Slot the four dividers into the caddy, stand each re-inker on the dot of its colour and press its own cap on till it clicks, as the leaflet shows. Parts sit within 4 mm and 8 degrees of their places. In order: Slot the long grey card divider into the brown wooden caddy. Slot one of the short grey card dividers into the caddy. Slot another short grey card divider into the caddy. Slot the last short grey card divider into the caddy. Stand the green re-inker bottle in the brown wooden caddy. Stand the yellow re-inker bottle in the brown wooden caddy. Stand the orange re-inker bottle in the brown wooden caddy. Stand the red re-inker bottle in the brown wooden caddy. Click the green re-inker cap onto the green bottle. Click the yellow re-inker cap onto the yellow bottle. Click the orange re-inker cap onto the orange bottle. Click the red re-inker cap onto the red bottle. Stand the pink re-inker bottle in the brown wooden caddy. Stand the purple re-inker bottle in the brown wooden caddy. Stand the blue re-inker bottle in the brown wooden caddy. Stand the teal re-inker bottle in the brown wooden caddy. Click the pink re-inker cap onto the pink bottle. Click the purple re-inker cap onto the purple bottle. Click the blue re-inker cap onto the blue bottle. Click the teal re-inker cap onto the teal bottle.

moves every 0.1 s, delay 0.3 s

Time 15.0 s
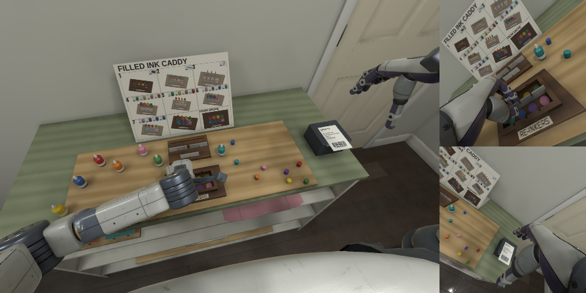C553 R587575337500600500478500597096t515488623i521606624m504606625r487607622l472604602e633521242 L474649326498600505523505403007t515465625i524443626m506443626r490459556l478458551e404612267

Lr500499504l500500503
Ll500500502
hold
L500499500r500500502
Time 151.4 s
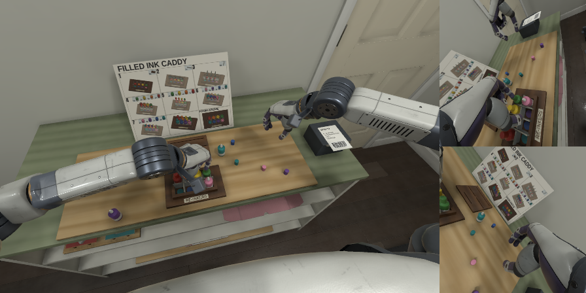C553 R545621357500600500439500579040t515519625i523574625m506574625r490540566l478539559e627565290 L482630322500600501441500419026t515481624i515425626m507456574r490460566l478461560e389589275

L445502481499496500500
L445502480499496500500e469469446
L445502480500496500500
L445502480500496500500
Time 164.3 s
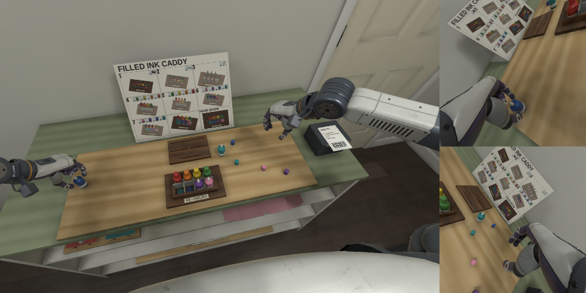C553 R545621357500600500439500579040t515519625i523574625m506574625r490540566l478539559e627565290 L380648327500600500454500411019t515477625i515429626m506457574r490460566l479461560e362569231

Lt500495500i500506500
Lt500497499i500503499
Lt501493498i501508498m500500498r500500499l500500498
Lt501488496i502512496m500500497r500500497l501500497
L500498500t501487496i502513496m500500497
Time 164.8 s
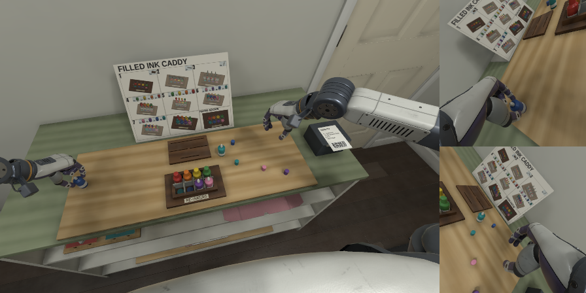C553 R545621357500600500439500579040t515519625i523574625m506574625r490540566l478539559e627565290 L380648327500600500454500411013t515473625i515433626m506457574r490460566l479461560e362569231

L500489500t501486496i502513496m500500497r500500497l501499497
L500478500m500500497r500500497
L500464500m500500497l500500498e496483494
L503456500m500500497r500500497l500500498
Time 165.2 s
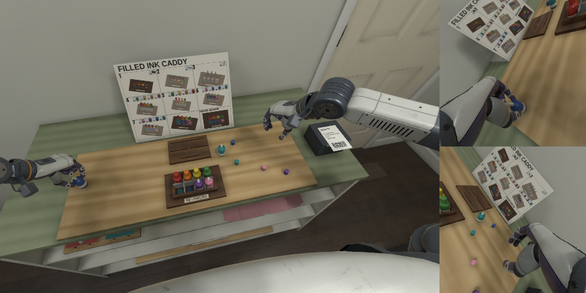C553 R545621357500600500439500579040t515519625i523574625m506574625r490540566l478539559e627565290 L380647327500600500454500411012t515472624i516435625m506457571r490460563l479461557e362569231

L513454500
L528461498m500500497r500499497l500499498
L542477497
L551490497t501487497m500500497r500499498l500499498
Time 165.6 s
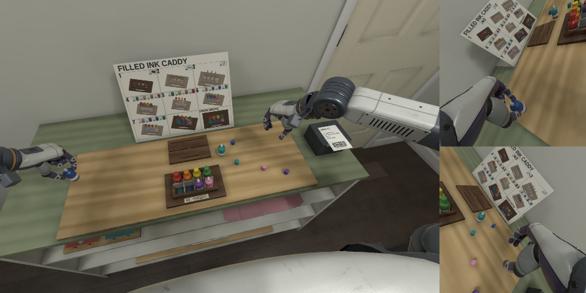C553 R545621357500600500439500579040t515519625i523574625m506574625r490540566l478539559e627565290 L381632327500600500454500411011t515472624i516435625m506457568r490460560l479460554e360563228

L556498497
L557499497
L558499496m500499499r500499499l500499499
L557499496
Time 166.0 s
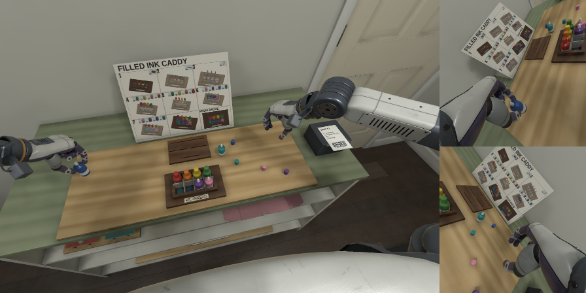C553 R545620357500600500439500579040t515519625i523574625m506574625r490540566l478539559e627565290 L398624326500600500454500411012t515472624i516435625m506457564r490459557l478459552e360561228

L557499496
L557499497e509513532
L557498497e512513536
L557498497
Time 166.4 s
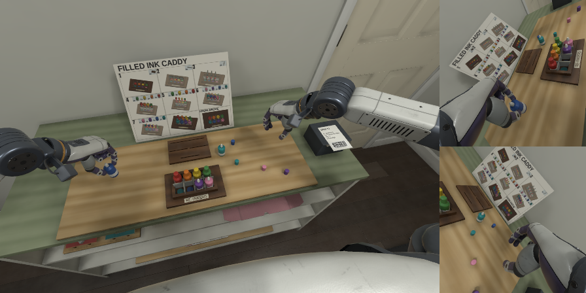C553 R545621357500600500439500579040t515519625i523574625m506574625r490540566l478539559e627565290 L421624324500600500454500411012t515472624i516435625m506456563r490458556l478458551e361565235

L557498496
L557499496
L557498496
L556501497
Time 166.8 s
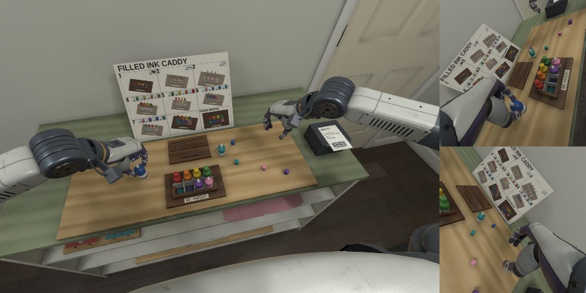C553 R545621357500600500439500579040t515519625i523574625m506574625r490540566l478539559e627565290 L444623323500600500454500411012t515472624i516435625m506456563r490458556l478458551e366571249

L550511497e532520536
L540522497
L523526498
L508523499
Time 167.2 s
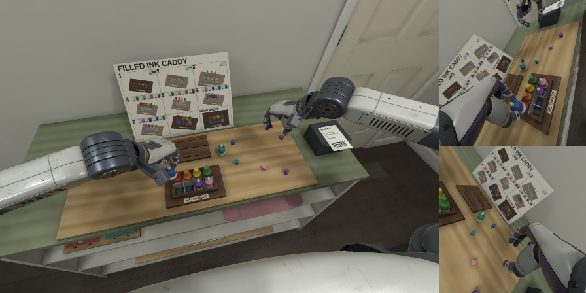C553 R545621357500600500439500579040t515519625i523574625m506574625r490540566l478539559e627565290 L467623322500600500454500411012t515472624i516435625m506456563r490458556l478458551e377580266

L500515500t502486497r499499499
L499507500
L500502500
hold
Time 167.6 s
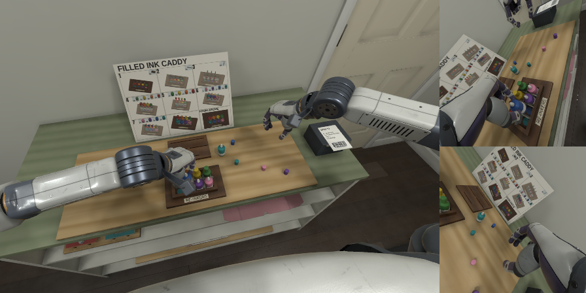C553 R545621357500600500439500579040t515519625i523574625m506574625r490540566l478539559e627565290 L475632321500600500454500411012t515472624i516435625m506456563r490458556l478458551e385587272

hold
hold
hold
hold
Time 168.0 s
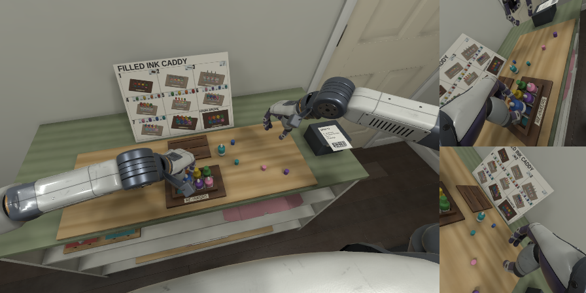C553 R545621357500600500439500579040t515519625i523574625m506574625r490540566l478539559e627565290 L475633321500600500454500411012t516472625i516435625m506456563r490457556l478458551e385588271

hold
L500505500
L499509500
L499512500
L499511501
L500514500
L500516500
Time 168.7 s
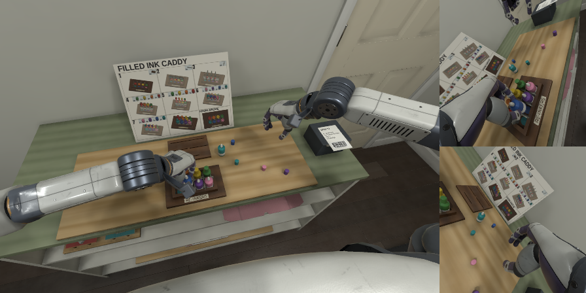C553 R545621357500600500439500579040t515519625i523574625m506574625r490540566l478539559e627565290 L474636321500600500454500411012t516472625i516435625m506456563r490457556l478458551e385589271

L500516500
L500515500
L500510500
hold
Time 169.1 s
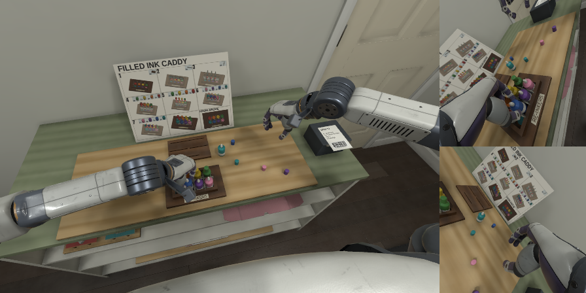C553 R545621357500600500439500579040t515519625i523574625m506574625r490540566l478539559e627565290 L474641321500600500454500411012t516472625i516435625m506456563r490457556l478458551e385591269

hold
hold
Rt500499500i500502500
Rt500492501i499510502m499492497
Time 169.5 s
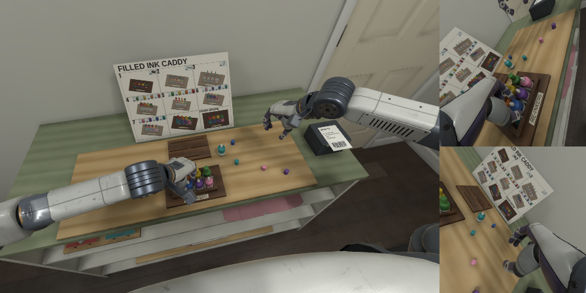C553 R545621357500600500439500579040t515519625i523574625m506574625r490540566l478539559e627565290 L474644322500600501454501411012t516472625i516435625m506456563r490457556l478458551e386593268

Rt500481501i496518501m498478480
Rt500475500i493526499m499471460
Rt500476498m501480456
Ri496513497
Rm501498490
Ri499503499m500500496
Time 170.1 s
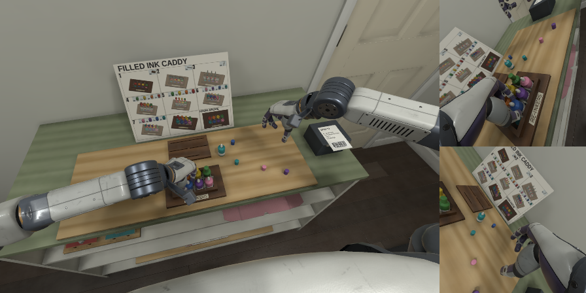C553 R545621357500600500439500579055t515502626i520593627m505551604r490540566l478539559e627565290 L474644322500600501454501411012t516472625i516435625m506456563r490457556l478458551e386593268

Rm500500498
Lt501493498i500506498
Lt499500500i500501500
Lt500502500i500498500
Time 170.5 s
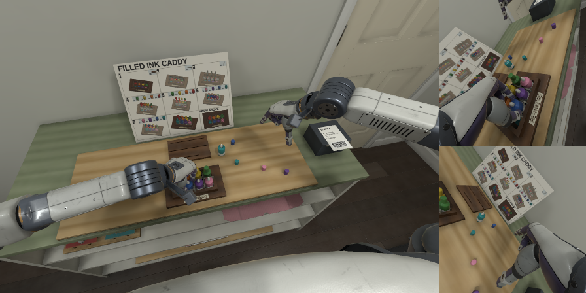C553 R545621357500600500439500579072t515488623i516606624m506543575r490540566l478539559e627565290 L474644322500600501454501411012t516472625i516435625m506456563r490457556l478458551e386593268

Lt500504500i501496500
Lt500504500
hold
hold
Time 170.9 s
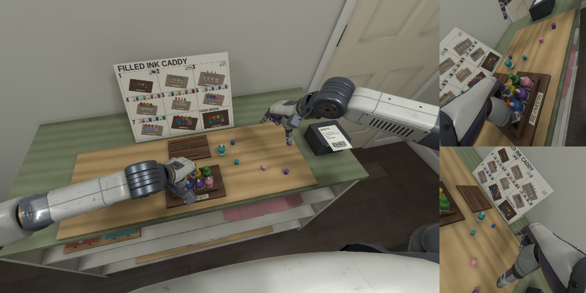C553 R545621357500600500439500579072t515488623i515606624m506544574r490540566l478539559e627565290 L474644322500600501454501411015t515474625i516433625m506456563r490457556l478458551e386593268

hold
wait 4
L500497500
L500488500e498492505
L498475500t500504500i499497500m500501505r500501502l500501501e496486507
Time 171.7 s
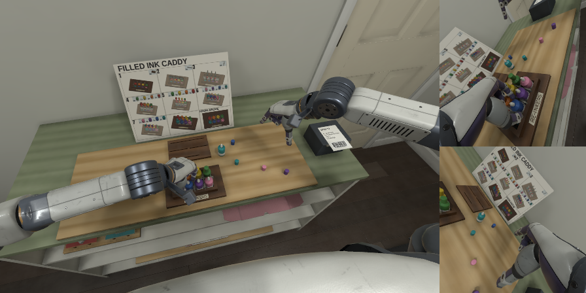C553 R545621357500600500439500579072t515488623i515606624m506544574r490540566l478539559e627565290 L474644322500600501454501411019t515477625i517430625m506456563r490457556l478458551e386593268

L494464500500499500500i499496500m500501507r500502506l501502505e493480507
R494502500t500516502i499489502 L483465500500498500500m500501507r500501505l500502504
R484505501e492504512 L467473502500496500500m500500506r500501503l501501506
R470510503t501514501i500487501 L453484502499495500500r501502504
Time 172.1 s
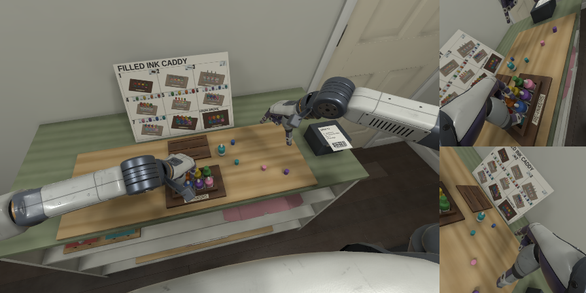C553 R545621357500600500439500579072t515488623i515606624m506544574r490540566l478539559e627565290 L474638321500600500454500411022t515479625i516428625m506456566r490458557l478459551e385590269

R456514506t500509500i500489500 L447489503499495500500i499500500m500499503l501501504
R446518506t500509499i500490499 L446493503500494500500r500501503l500500502
R444519506t500511500i500490500 L447494503500494500500m500500501l500500501
R445518506500499500500t500510500i500489500 L447494503500494500500r500499501
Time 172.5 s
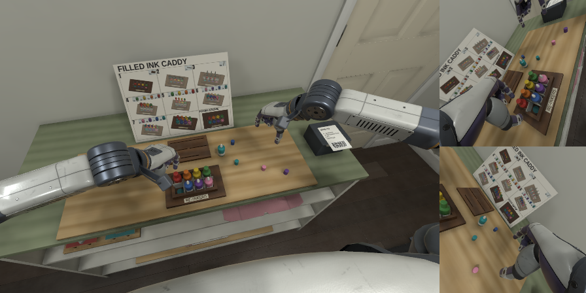C553 R537623358500600500439500579049t515504625i515592626m506544574r490540566l478539559e624567294 L460628322500600500459500409025t515481625i516426625m506457573r490460563l479460558e376582264

R445519505t500503500i500495500 L446493503500494500500r500499501
R453518504t500501500i500496500 L446493503500494500500r500499501
R467518503t500502500i500498500 L446493503500495500500
R483514502t500501500i500497500 L447493502500495500500
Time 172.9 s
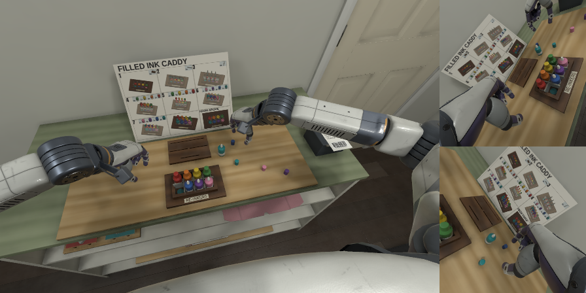C553 R514631360500600500438500579030t515516625i515578626m506544574r490540566l478539559e609578308 L438625323500600500467500406025t515481625i515426625m506457574r490460565l478461559e367574249

R494509501t501509499i501489499m500500498r500500498l501500499 L448493502500494500500
R498503500t500504499i500495499m500500499r500500499l501500500 L455494502500495500500
R499501500t500500499i500502500m500500501r499500500 L464496502500496500500
Rt499497500m500500501r500500501l500500501 L477498502
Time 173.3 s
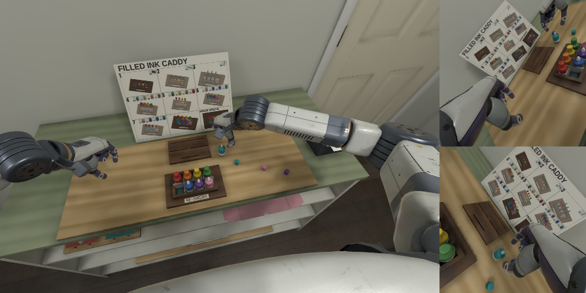C553 R503637361500600500438500579027t515517625i515575625m506544574r490540566l478539559e596586313 L417622324500600500474500403025t515481625i515426625m506457574r490460566l478461559e362566235

Rm500500501 L490499501
hold
hold
hold
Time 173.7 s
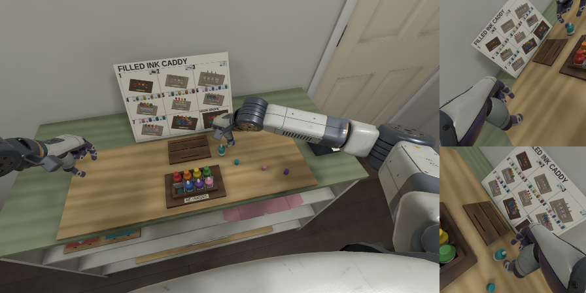C553 R502638361500600500438500579025t515519624i515575625m506543574r490540566l479539559e596586314 L404621325500600500479500402025t515481625i515426625m506457574r490460566l478461559e360562228

R498510499e498501501
R497519498 Le500497502
R498525498
R499523499500501500500 L500499500500499500500
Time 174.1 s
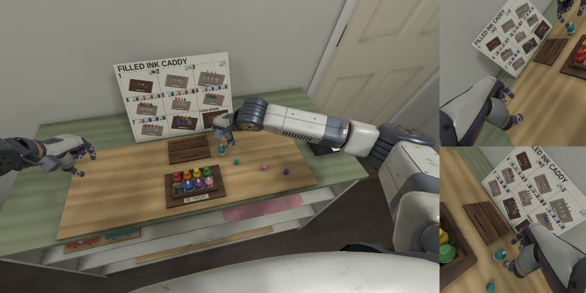C553 R502638362500600500438500579026t515519624i515575625m506543574r490540566l479539559e596586314 L404621325500600500479500402025t515481625i515426625m506457574r490460566l478461559e360562228

R500516500 L500500500
hold
hold
Rt501505500i500495500
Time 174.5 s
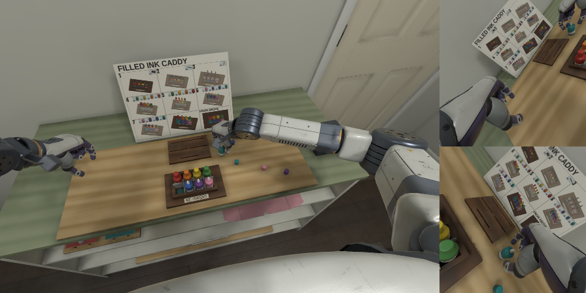C553 R501647361500600500439500579026t515519624i515575625m506543574r490540566l479539559e594589313 L404621325500600500479500402025t515481625i515426625m506457574r490460566l478461559e360561228

hold
Rt500505500i500495500
Rt500504500i500495500
Ri500495500
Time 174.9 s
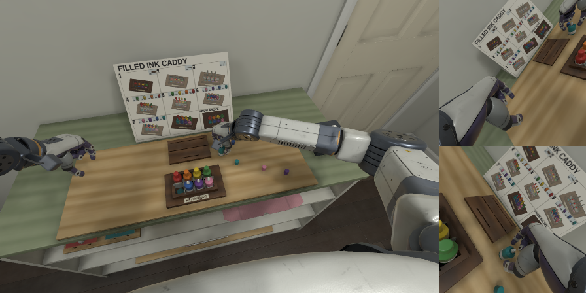C553 R501648361500600500439500579022t515521624i515573625m506543574r490540566l479539559e594590313 L404621325500600500480500402025t515481625i515426625m506457574r490460566l478461559e360561228

Rt500503500i500495500
Rt500503500i500495500
Rt500504500i500497500
Rt500502500i500496499
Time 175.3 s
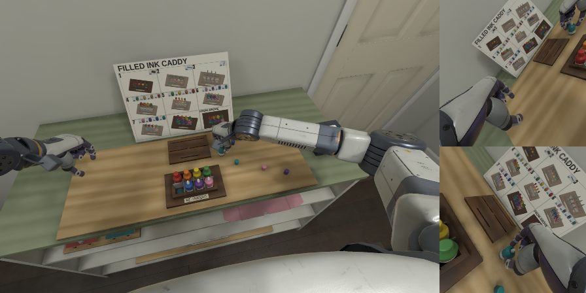C553 R501648361500600500439500579015t515525624i516568625m506543574r490540566l479539559e594590313 L404621325500600500479500402025t515481625i515426625m506457574r490460566l478461559e360561228

Rt501507498i501492497m500500498r500500498l500500498
Rt501512497i502487496m500500497r500500497
Rm500500497l501500497
R500498500t500513497m500500497r500500497
R500488500t501513497m500500497r500500497l501501497
